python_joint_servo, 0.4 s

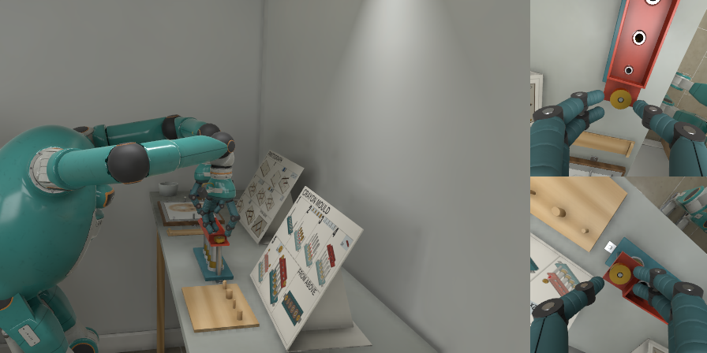R joints 104 84 -70 104 -78 91 92, 494 -304 965, 1 1 -100, -68 73 0, 35, tips 0 -26 146, 12 26 147, -12 25 147. L joints 123 27 -77 78 -78 91 -86, 482 -79 965, 0 0 -100, -96 -28 0, 34, tips 0 26 145, 12 -25 146, -12 -25 147. Torso joints 415. Camera 304 -1698 1392, 21 96 -19, 98 -21 4
right.servo_j([1.819, 1.469, -1.229, 1.816, -1.365, 1.590, 1.605])
right.gripper.move(0.035)
right.move_thumb(0.000, -0.026, 0.146)
right.move_index(0.012, 0.026, 0.147)
right.move_middle(-0.012, 0.025, 0.147)
left.servo_j([2.140, 0.472, -1.346, 1.367, -1.368, 1.586, -1.500])
left.gripper.move(0.034)
left.move_thumb(0.000, 0.026, 0.145)
left.move_index(0.012, -0.025, 0.146)
left.move_middle(-0.012, -0.025, 0.147)
torso.move(0.415)

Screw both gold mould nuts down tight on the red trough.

right.servo_j([1.796, 1.458, -1.208, 1.810, -1.369, 1.603, 0.804])
right.gripper.move(0.033)
right.move_index(0.012, 0.025, 0.147)
right.move_middle(-0.012, 0.025, 0.146)
left.servo_j([2.124, 0.471, -1.370, 1.378, -1.376, 1.552, -1.218])
left.move_thumb(0.000, 0.027, 0.146)
left.move_index(0.012, -0.026, 0.146)
left.move_middle(-0.012, -0.024, 0.147)
